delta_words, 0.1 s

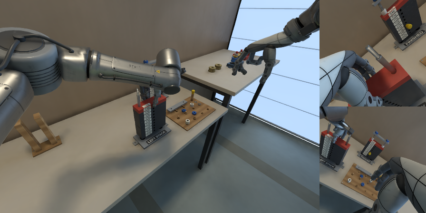R 317 199 461, 0 100 0, -59 0 81, 64, tips 11 5 135, 23 99 137, 5 72 127, -11 44 71. L -43 357 529, -6 100 -5, 66 0 -75, 44, tips 14 -21 134, 26 -81 136, 6 -81 135, -11 -46 60. Base. Head -11 36. Camera 571, 0 59 81, 100 0 0

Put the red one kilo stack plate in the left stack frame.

R near 1 open 9t497484498i493514497m501474458r500500500 L up 3 near 1 tipaway 0 close 15t503458485i498522495m499521493r500500500 B500500500
